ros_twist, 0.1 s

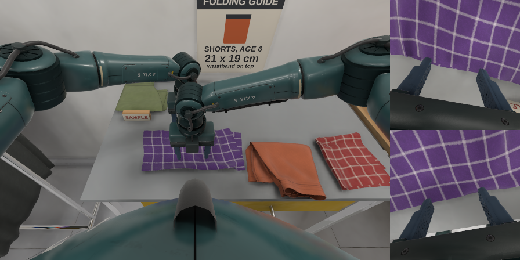R 409 7 843, 1 -1 -100, 3 -100 1, 69. L 526 23 846, 0 -1 -100, -4 100 -1, 70. Base. Head 0 50. Camera 106 0 1313, 64 0 -76, 0 -100 0

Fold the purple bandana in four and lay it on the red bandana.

right_twist: {linear: {x: 0.011, y: -0.011, z: -0.020}, angular: {x: 0.00, y: 0.00, z: 0.00}}
right_gripper: {position: 0.069}
left_twist: {linear: {x: 0.002, y: -0.008, z: -0.029}, angular: {x: 0.00, y: 0.00, z: 0.00}}
left_gripper: {position: 0.070}
cmd_vel: {linear: {x: 0.000, y: 0.000}, angular: {z: 0.00}}
head: {pan: 0.00, tilt: 0.00}
